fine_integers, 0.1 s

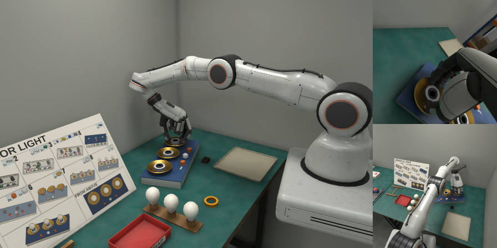R 676 -243 65, 0 0 -100, -94 -33 0, 37, tips 20 36 176, 34 93 178, 8 96 178, -14 61 79, -31 60 72. Base. Camera 151 775 594, 39 -84 -37, -91 -41 -1
67620,-24299,6456,25630,-18133,68,3677,2022,3611,17637,3438,9280,17805,846,9557,17810,-1412,6063,7937,-3121,5976,7203,0,0,0

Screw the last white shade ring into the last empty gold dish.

67658,-24257,6696,27075,-15888,44,4191,2067,3264,17631,3439,9731,17795,846,9805,17802,-1423,6032,8030,-3041,5937,7235,9,-1,-3
